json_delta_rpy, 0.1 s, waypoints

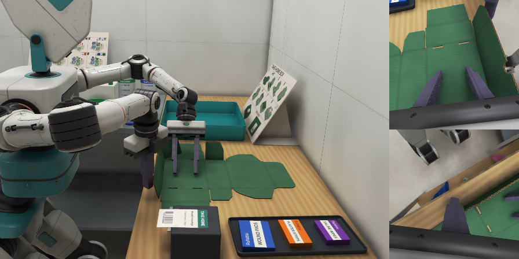R 380 -142 43, 1 14 -99, 66 74 11, 0. L 495 -7 20, -3 -60 -80, -100 5 0, 56. Camera 431 -1148 564, 7 94 -33, 100 -7 3

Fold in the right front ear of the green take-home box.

{"right": {"position": {"x": 34.2, "y": -1.0, "z": -19.2}, "rotation": {"roll": 0.1, "pitch": -0.1, "yaw": -0.5}}, "left": {"position": {"x": 0.0, "y": 0.2, "z": -16.3}, "rotation": {"roll": 0.0, "pitch": -0.1, "yaw": -0.1}}}
